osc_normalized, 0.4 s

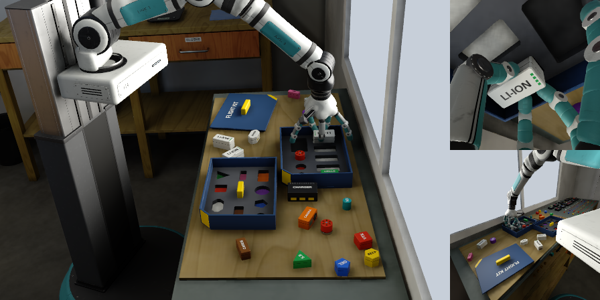R 692 209 860, -4 19 -98, -32 93 20, 30, tips 0 -24 146, 89 -29 145, 14 18 146, -13 18 146, -89 -29 145. Base. Camera 1053 -1244 1708, -37 77 -52, 92 39 -8

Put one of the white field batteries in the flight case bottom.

[-0.003, 0.009, -0.033, 0.000, 0.000, 0.000, 0.81, 0.000, -0.089, 0.044, 0.000, 0.000, 0.000, 0.005, 0.068, 0.029, -0.010, 0.070, 0.035, 0.000, 0.000, 0.000, 0.000, 0.000, 0.000]
